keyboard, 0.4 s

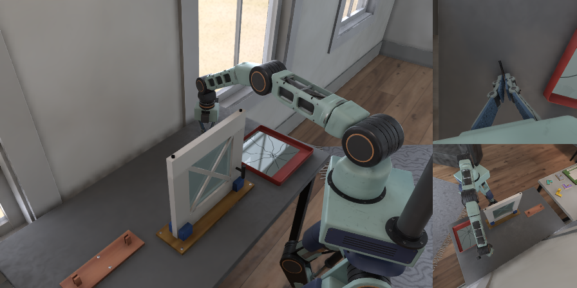R -22 914 1211, 0 100 1, 99 0 -15, 5. Base. Camera 934, 1 61 79, 100 -2 0

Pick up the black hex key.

> d1 r23 s2 x3
